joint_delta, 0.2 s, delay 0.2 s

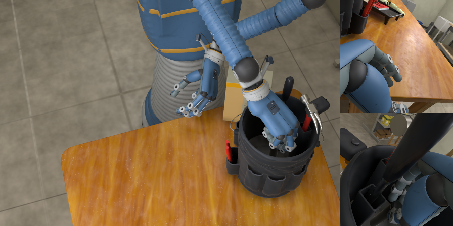R joints 133 -18 7 65 22 -27 -21, 871 50 265, 4 2 -100, 90 43 5, 19, tips 26 52 198, 42 94 199, 11 99 199, -19 69 91. L joints 105 7 48 127 2 58 12, 493 -196 78, 0 -81 -58, -99 -6 9, 60, tips 26 -32 198, 42 -118 200, 11 -118 199, -18 -65 106. Torso joints 345. Camera 1625 -503 1782, -53 12 -84, 28 96 -4

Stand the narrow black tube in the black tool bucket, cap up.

R449498515476421516563485t502515495i499493498m500491497r500500500 L500501500501499500500499t500500501i500500500r500500499
